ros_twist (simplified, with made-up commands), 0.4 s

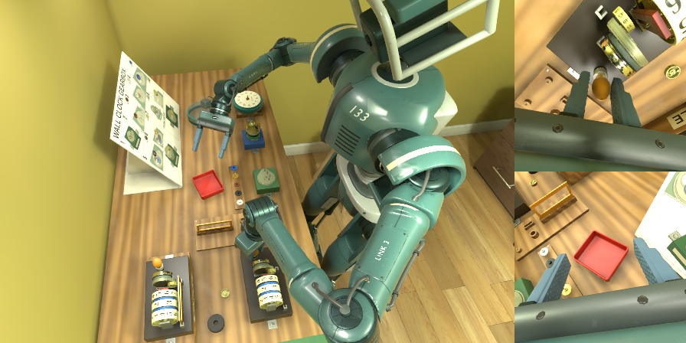R 456 -172 117, 40 72 -58, 87 -49 -1, 80. L 365 172 70, 4 0 -100, 84 54 3, 27. Base. Camera 448 543 912, -13 -60 -79, -98 19 2

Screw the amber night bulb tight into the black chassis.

right_twist: {linear: {x: 0.000, y: 0.000, z: 0.000}, angular: {x: 0.00, y: 0.00, z: 0.00}}
right_gripper: {position: 0.080}
left_twist: {linear: {x: 0.000, y: 0.000, z: 0.000}, angular: {x: -0.06, y: 0.00, z: 1.59}}
left_gripper: {position: 0.027}
cmd_vel: {linear: {x: 0.000, y: 0.000}, angular: {z: 0.000}}
